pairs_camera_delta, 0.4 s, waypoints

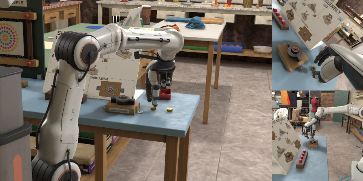R 70 35 1601, -2 96 28, -14 -28 95, 31, tips 21 40 177, 33 92 178, 8 93 178, -14 57 94, -30 56 85. Base. Camera 1334, 3 -96 -29

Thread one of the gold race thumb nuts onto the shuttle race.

position x=-1 y=+16 z=+3 rotation rx=+0.3 ry=-0.1 rz=+0.3 grip=-2 thumb thumb_x=+0 thumb_y=+1 thumb_z=+0 index index_x=+0 index_y=-1 index_z=+0 middle middle_x=+0 middle_y=-1 middle_z=+0 little little_x=+0 little_y=+0 little_z=+0 | base forward=+0 left=+0 turn_left=+0.0
